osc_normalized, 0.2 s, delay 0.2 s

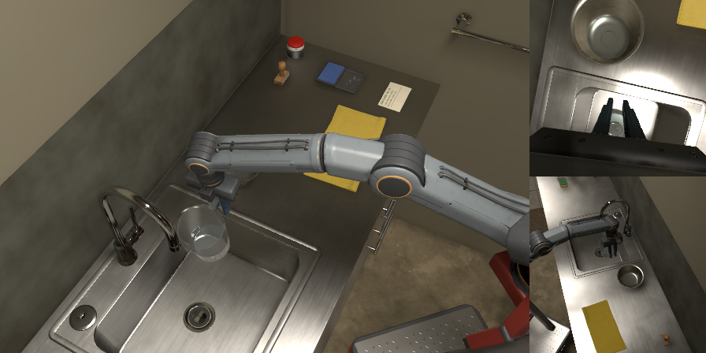R 485 651 992, 12 -10 -99, -65 -76 0, 22. Camera -323 758 2158, 59 -17 -79, -29 -96 -2

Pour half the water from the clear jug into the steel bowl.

[0.174, -0.110, 0.188, -0.052, -0.062, 0.084, 1.00]
